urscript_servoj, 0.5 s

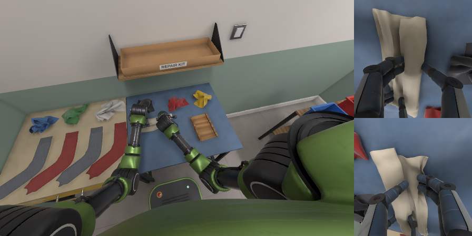R joints -28 3 96 -28 -53 -145, 558 -32 801, 23 0 -97, -97 0 -23, 16, tips 0 -17 145, 12 16 147, -12 16 147. L joints -16 14 87 -11 -64 -163, 601 89 807, -2 0 -100, 100 -1 -2, 34, tips 0 25 144, 12 -25 146, -12 -25 146. Torso joints 613. Base. Camera 99 -16 1604, 51 -12 -85, -23 -97 0
servoj([-0.4881, 0.0589, 1.6798, -0.4883, -0.9301, -2.5282]) # right
rq_move(222) # right
set_thumb([0.000, -0.017, 0.145]) # right
set_index([0.012, 0.016, 0.147]) # right
set_middle([-0.012, 0.016, 0.147]) # right
servoj([-0.2809, 0.2468, 1.5246, -0.1849, -1.1127, -2.8479]) # left
rq_move(187) # left
set_thumb([0.000, 0.025, 0.144]) # left
set_index([0.012, -0.025, 0.146]) # left
set_middle([-0.012, -0.025, 0.146]) # left
set_torso([0.613])
set_base([0.000, 0.000, 0.0000])

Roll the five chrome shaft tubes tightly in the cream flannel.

servoj([-0.4872, 0.0575, 1.6743, -0.4903, -0.9236, -2.5244]) # right
rq_move(220) # right
set_index([0.012, 0.020, 0.148]) # right
servoj([-0.2801, 0.2458, 1.5227, -0.1830, -1.1138, -2.8499]) # left
rq_move(219) # left
set_thumb([0.000, 0.022, 0.144]) # left
set_index([0.012, -0.022, 0.146]) # left
set_middle([-0.012, -0.023, 0.146]) # left
set_base([0.000, 0.000, -0.0001])
